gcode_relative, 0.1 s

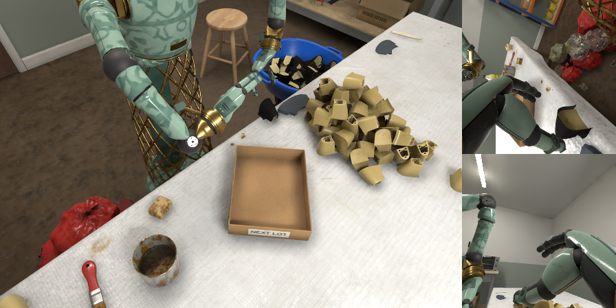R 430 -22 248, -34 90 -27, 48 42 77, 68, tips 13 -1 104, 18 80 105, 3 80 105. L 342 166 101, 39 0 -92, 1 100 1, 72, tips 13 3 104, 18 -81 106, 4 -82 105. Camera 852 -473 716, -47 45 -76, 69 72 0

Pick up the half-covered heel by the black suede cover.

T1 G91 G1 X1.9 Y2.1 Z-0.6 A1.1 B-0.3 C1.3 S68.0
T2 G91 G1 X0.7 Y0.4 Z-1.5 A0.3 B-0.4 C-1.9 S72.0
